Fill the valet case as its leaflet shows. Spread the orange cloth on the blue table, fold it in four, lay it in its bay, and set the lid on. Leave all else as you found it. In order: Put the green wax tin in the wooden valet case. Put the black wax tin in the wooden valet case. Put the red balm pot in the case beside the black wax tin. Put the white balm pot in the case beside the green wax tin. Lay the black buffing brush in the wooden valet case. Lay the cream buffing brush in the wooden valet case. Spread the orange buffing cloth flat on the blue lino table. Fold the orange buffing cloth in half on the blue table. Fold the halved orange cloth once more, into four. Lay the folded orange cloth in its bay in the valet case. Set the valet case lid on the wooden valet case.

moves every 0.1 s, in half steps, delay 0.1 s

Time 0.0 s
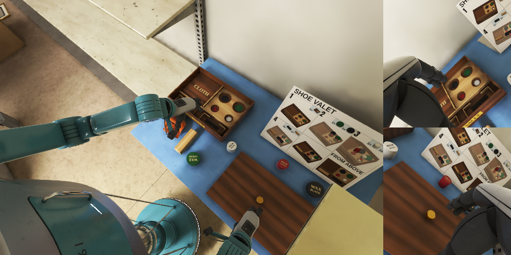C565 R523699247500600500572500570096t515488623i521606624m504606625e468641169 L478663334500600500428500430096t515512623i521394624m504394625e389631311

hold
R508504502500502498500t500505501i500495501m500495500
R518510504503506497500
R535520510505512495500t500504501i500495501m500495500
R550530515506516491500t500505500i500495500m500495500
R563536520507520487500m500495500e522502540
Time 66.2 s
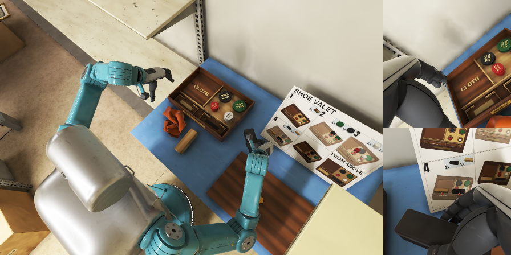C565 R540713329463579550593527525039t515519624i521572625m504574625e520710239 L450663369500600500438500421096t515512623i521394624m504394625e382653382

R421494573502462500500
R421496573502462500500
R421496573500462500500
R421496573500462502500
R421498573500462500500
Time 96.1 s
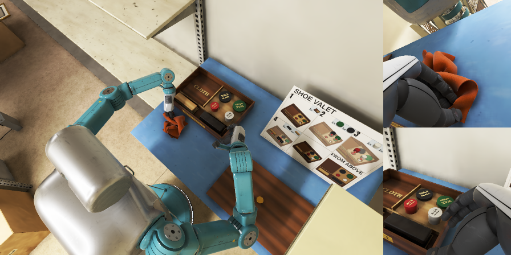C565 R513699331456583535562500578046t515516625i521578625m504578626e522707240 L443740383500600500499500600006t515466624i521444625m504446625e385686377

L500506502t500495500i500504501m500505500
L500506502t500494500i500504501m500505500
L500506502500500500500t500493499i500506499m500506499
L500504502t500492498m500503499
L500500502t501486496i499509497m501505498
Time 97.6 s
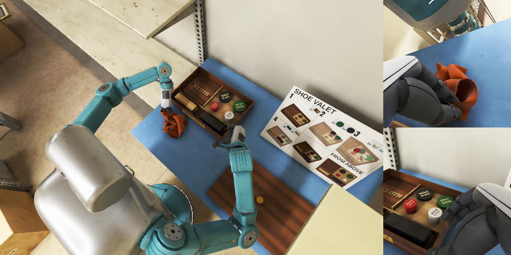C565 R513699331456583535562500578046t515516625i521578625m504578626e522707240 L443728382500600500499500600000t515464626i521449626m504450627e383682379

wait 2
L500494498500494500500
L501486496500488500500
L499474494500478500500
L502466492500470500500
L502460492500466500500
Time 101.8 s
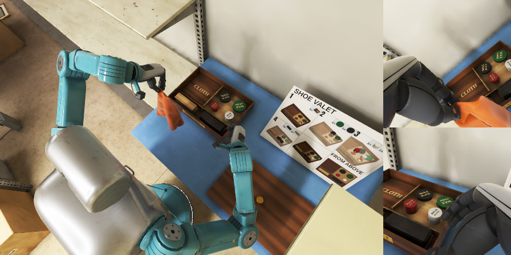C565 R513699331456583535562500578046t515516625i521578625m504578626e522707240 L454646359500600500440500420000t513464626i521449626m504449627e379625373

Le504486491
L500496500
hold
hold
hold
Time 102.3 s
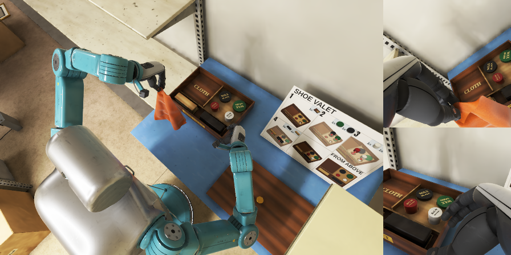C565 R513699332456583535562500578046t515516625i521578625m504578626e522707240 L454644358500600500446500416000t513464626i521449626m504449627e380621370

hold
hold
L502502500
L504500501500498500500 B499502499
L507500504 B497503499
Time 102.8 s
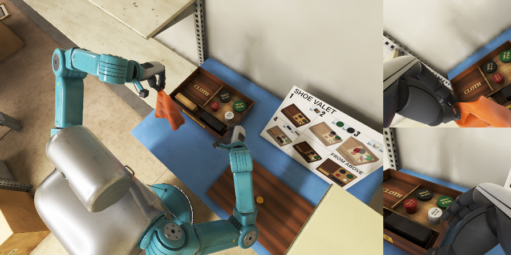C565 R513699331456583535562500578046t515516625i521578625m504578626e522707240 L454644358500600500446500416000t513464626i521449626m504449627e380621371

L507500504 B495504499
L509500504 B494505498
L513500505 B493506497
L515500507500498500500 B493506497
L517500508 B492507497
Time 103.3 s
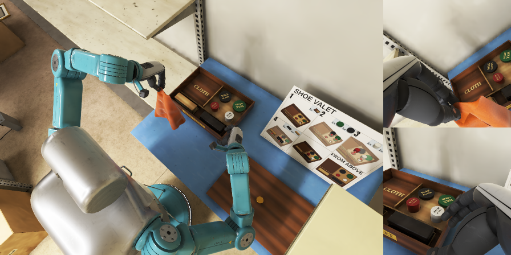C565 R510699330456583535563500578046t515516625i521578625m504578626e517707238 L454644359500600500446500416000t513464626i521449626m504449627e379621369

L521500509500498500500 B491508496
L521500509 B490509496
L523500509500498500500 B489510496
L523500509 B488510496
L524500511500498498500 B488510495
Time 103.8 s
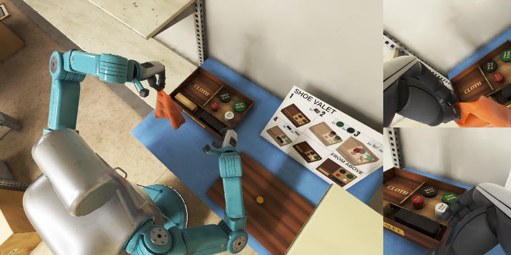C565 R504699327457583536564500577046t515516625i521578625m504578626e509707235 L454644359500600500446500416000t513464626i521449626m504449627e378621367

L524500511 B488511495
L527502510500498500500 B488511495
L524500511 B488511495
L525498509500498500500 B488510495
L525500509500496498500 B488510496
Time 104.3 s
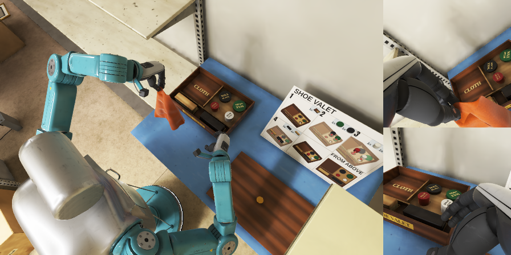C565 R496699323457583537565500576046t515516625i521578625m504578626e500707231 L454644359500600500446500416000t513464626i521449626m504449627e377621364

L525500509 B488510496
L522500511 B489510496
L520500510502498500500 B490510496
L521500509 B490509496
L519500508500498500500 B491508496
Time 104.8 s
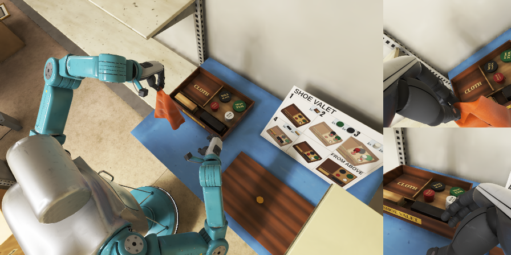C565 R490699321458583537566500575046t515516625i521578625m504578626e494707229 L454644359500600500446500416000t513464626i521449626m504449627e375622361

L517500506 B492507497
L515502507 B493506497
L513500507 B494505498
L512500503 B495504498
L508500502500498500500 B496503498
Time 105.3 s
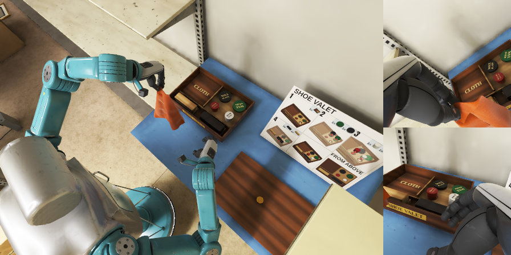C565 R485699319458583538567500574046t515516625i521578625m504578626e488707226 L454644359500600500446500416000t513464626i521449626m504450627e375622359

L505500503 B497502499
hold
hold
hold
hold
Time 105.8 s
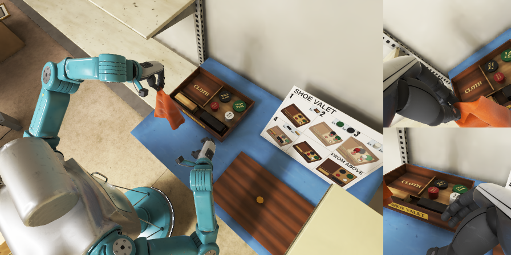C565 R484699318458583538568500574046t515516625i521578625m504578626e486707226 L454644359500600500447500415000t513464626i521449626m504450627e375622357

hold
hold
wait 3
R495498505502498502500t500504500i500497500m500496500 L500500500500506500500
R490496508503498505500t500509500i500491500m500494500 L500500500500512500500
R487496512503498505500t500505500i500495500m500494500 L500500502500520500500
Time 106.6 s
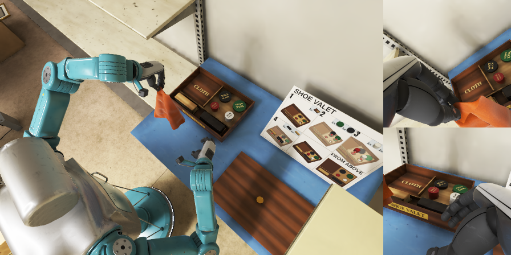C565 R483698318457582538567500574043t515518625i521576625m504575626e486707227 L454644359500600500444500417000t513464626i521449626m504450627e374622358

R487496512503498505500t500505500i500495500m500494500 L500500500500526500500
R482496517507496508500t500500499i500499500m500499500 L500500500500532500500
R477494522508494510500t500505499i500496499m500498499 L500500500500534500500
R472492525508492510500t500502500i500498500m500498500 L500500502500534500500
R472490527508492510500t500501500m500498500 L500500500500536500500
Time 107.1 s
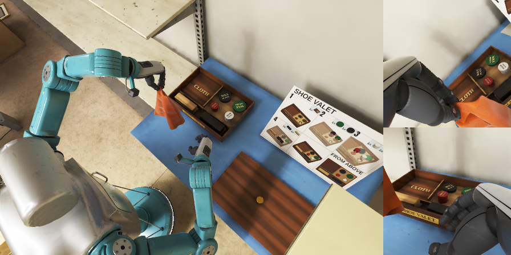C565 R479697322451578540565501576031t515524624i521569625m504570626e485709229 L454644359500600500427500432000t513464626i521449626m504450627e371625362

R472490527510494512500t501505499i500496499m500497499 L500500500498536500500
R469492528510494512500t500501500i500499500m500499500 L500500500498536500500
R467492530512492513500t500504499i500497499m500498499 L500500500500536500500
R467490530511492515500t500498501i500501501m500500501 L500500500500536500500
R470492526510492512500m500501500 L500500500500534500500e496510507
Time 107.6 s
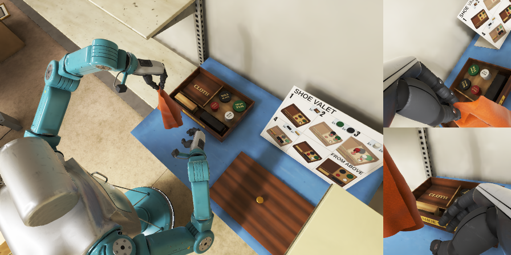C565 R471694330441568543559501581024t515528624i521566625m504567625e481712235 L454644359500600500409500459000t513464626i521449626m504450627e369629365

R472492525508494512500t500498501 L500500502500534500500
R474492525508494510500 L500500500500532500500
R477492524508494510500 L500500500498530500500
R480494518507496508500 L500500500498522500500
R485496513505498507500 L500500500500514500500
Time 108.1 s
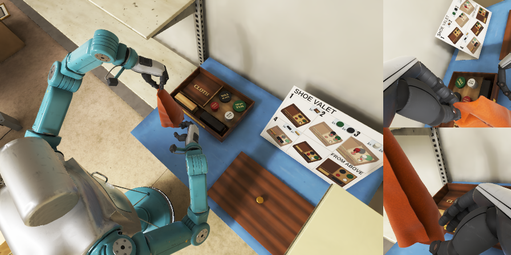C565 R463692337431558544554500584026t515526625i521567626m504568625e477714242 L454644359500600500400500491000t514464626i521449626m504450627e369633367

R490498510503498505500
R490498508503498505500
R494498507
hold
R500500500
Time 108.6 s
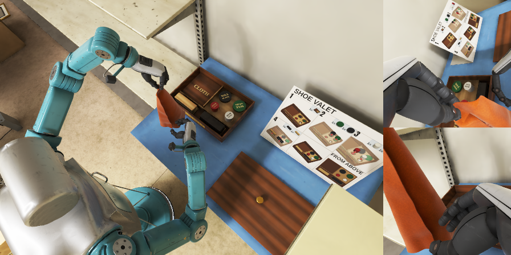C565 R460691339428554544552500585026t515526625i521567626m504568625e476715243 L454644359500600500400500495000t514464626i521449626m504450627e369633367

L500500500500502500500
hold
L500500500500500500500
hold
hold
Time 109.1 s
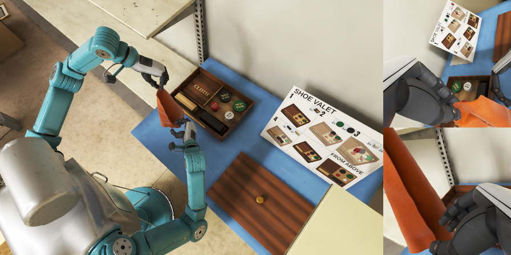C565 R460691339428554544553500585026t515526625i521567626m504568625e476715243 L454644359500600500400500495000t514464626i521449626m504450627e369633367

R500500498
hold
hold
hold
hold
hold
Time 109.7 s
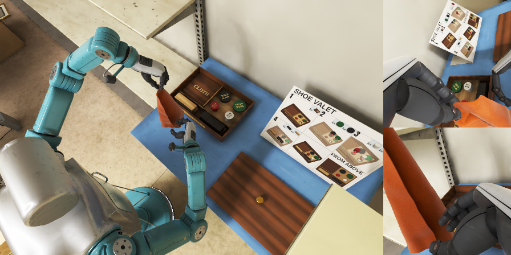C565 R460691339428554544553500585026t515526625i521567626m504568625e476715243 L454644359500600500400500495000t514464626i521449626m504450627e369633367

hold
hold
hold
hold
hold
R499502504500492500500
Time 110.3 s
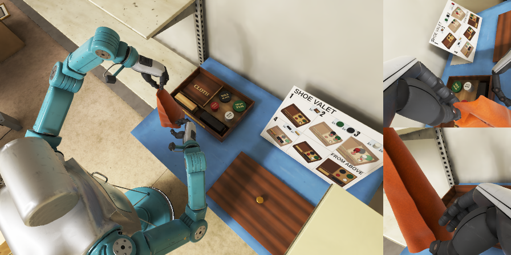C565 R460691339428554544553500585026t515526625i521567626m504568625e476715243 L454644359500600500400500495000t514464626i521449626m504450627e369633367

R498506508500486500500
R497508512500480500500
R497508516502476500500
R497506514502478500500
R498506510500484500500
